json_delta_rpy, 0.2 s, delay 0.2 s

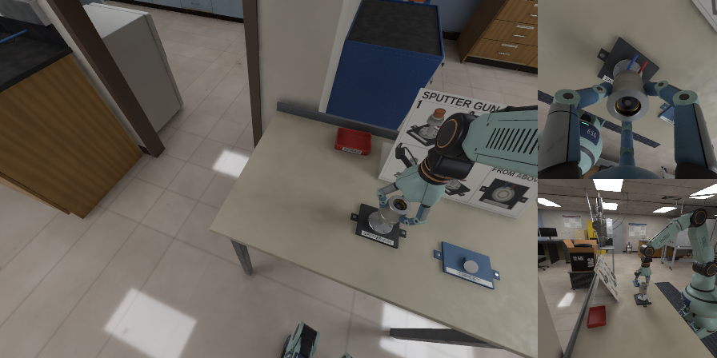R 433 108 125, 0 0 -100, 28 -96 0, 48, tips 0 -32 146, 27 18 146, -29 15 146. Base. Camera 34 249 638, 47 30 -83, 54 -84 0

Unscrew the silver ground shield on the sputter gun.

{"arm": {"rotation": {"roll": 0.2, "pitch": -0.5, "yaw": 25.6}, "grip": 0.24, "index": {"index_x": 1.0, "index_y": 0.3, "index_z": 0.1}, "middle": {"middle_x": -1.1, "middle_y": 1.1, "middle_z": 0.0}}}
